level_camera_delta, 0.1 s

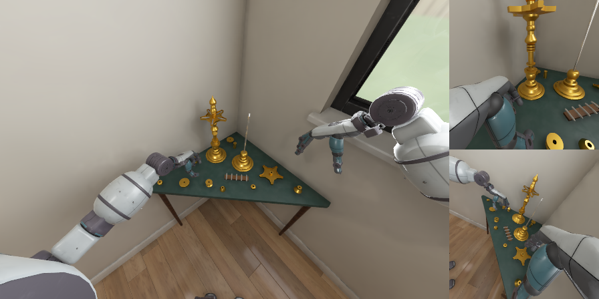R 339 453 360, 4 97 -24, -59 21 78, 119, tips 21 -14 152, 30 130 154, 6 130 154. L -146 725 512, 47 88 -2, -6 1 -100, 40, tips 22 -16 146, 22 -99 147, 8 -54 93. Base. Head 6 48. Camera 805, 0 74 67, 100 0 0

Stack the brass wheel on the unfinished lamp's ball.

R500500500500500500500t500500500i500500500m500500500 L480502492500500500501t499501501i500500500m501500500 B500500500 E500500
